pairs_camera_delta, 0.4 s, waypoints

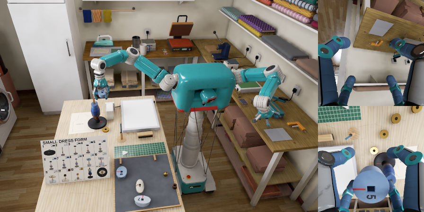R -371 -67 1527, -3 85 52, -77 -35 53, 71, tips 0 -42 123, 41 0 123, 0 43 123, -43 0 123. L 664 72 1423, 52 44 74, -85 13 52, 84, tips 0 48 123, 49 0 123, 0 -49 123, -49 0 123. Base. Camera 1257, 4 -80 -60

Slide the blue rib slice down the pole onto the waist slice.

R: position x=+0 y=+0 z=+0 grip=-14 thumb thumb_x=+0 thumb_y=+0 thumb_z=-1 index index_x=+0 index_y=+0 index_z=-1 middle middle_x=+0 middle_y=-38 middle_z=-13 ring ring_x=+38 ring_y=+0 ring_z=-13 | L: position x=+0 y=+0 z=+0 rotation rx=-0.1 ry=-0.3 rz=+0.1 grip=+1 index index_x=+0 index_y=+0 index_z=+0 middle middle_x=+0 middle_y=+0 middle_z=+0 ring ring_x=+0 ring_y=+0 ring_z=+0 | base forward=-18 left=+0 turn_left=+0.0
